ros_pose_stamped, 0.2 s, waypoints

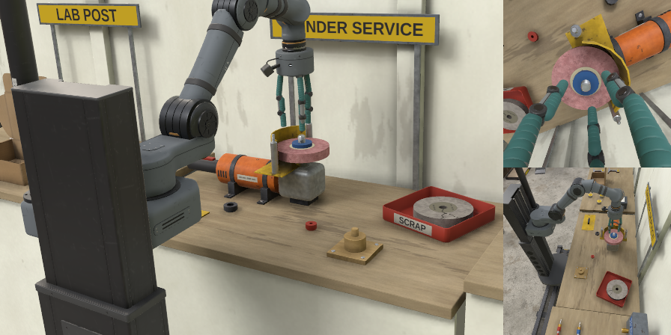R 643 -34 234, 1 0 -100, -29 96 0, 64. Camera -927 -972 753, 77 54 -33, 55 -83 -6
pose: {position: {x: 0.6434, y: -0.0337, z: 0.2338}, orientation: {x: -0.145, y: 0.989, z: 0.000, w: 0.005}}
gripper: {position: 0.0644}

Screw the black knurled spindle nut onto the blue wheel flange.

pose: {position: {x: 0.5816, y: 0.0309, z: 0.2496}, orientation: {x: -0.284, y: 0.959, z: 0.002, w: 0.003}}
